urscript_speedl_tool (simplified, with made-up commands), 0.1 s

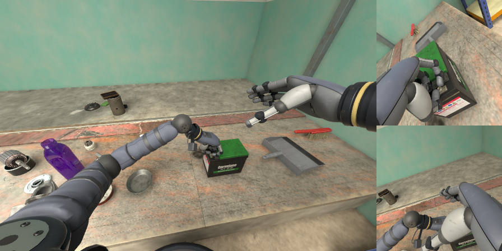R 143 140 259, -75 57 35, 34 -13 93, 96, tips 15 -12 123, 21 106 124, 4 106 125, -13 107 122, -28 104 102. L 106 468 391, 12 99 2, -98 12 -15, 0, tips 10 -39 105, 25 -54 106, 7 -44 74, -10 -40 67, -21 -40 60. Camera 939, 0 61 80, 100 0 0

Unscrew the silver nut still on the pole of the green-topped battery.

right: speedl(in_tool([0.000, 0.000, 0.000, 0.00, 0.00, 0.00]), a=5)
right: rq_move(0)
right: set_thumb([0.000, 0.000, 0.000])
right: set_index([0.000, 0.000, 0.000])
right: set_middle([0.000, 0.000, 0.000])
right: set_ring([0.000, 0.000, 0.000])
right: set_little([0.000, 0.000, 0.000])
left: speedl(in_tool([0.000, 0.000, 0.000, 0.00, 0.00, 0.00]), a=5)
left: rq_move(254)
left: set_thumb([0.011, 0.012, 0.008])
left: set_index([-0.004, -0.015, 0.007])
left: set_middle([0.000, 0.000, 0.000])
left: set_ring([0.000, 0.000, 0.000])
left: set_little([0.000, 0.000, 0.000])
